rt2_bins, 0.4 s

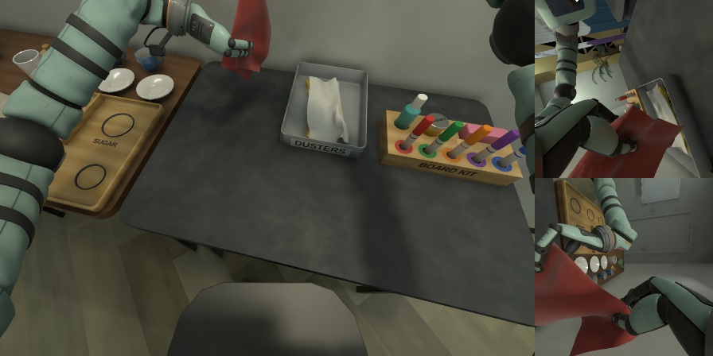R 697 26 354, 63 10 -77, -5 99 9, 0, tips 14 36 103, 18 46 105, 3 48 105. L 625 48 204, 58 -60 -55, 71 70 -1, 0, tips 12 -30 106, 19 -41 105, 1 -41 107. Base. Head 0 49. Camera 183 1 468, 48 0 -88, 0 -100 0

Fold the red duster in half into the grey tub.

0 143 121 105 125 132 111 255 128 128 128 128 128 128 128 128 128 124 125 120 152 152 158 255 128 128 128 128 128 128 128 128 128 128 128 128 128 128
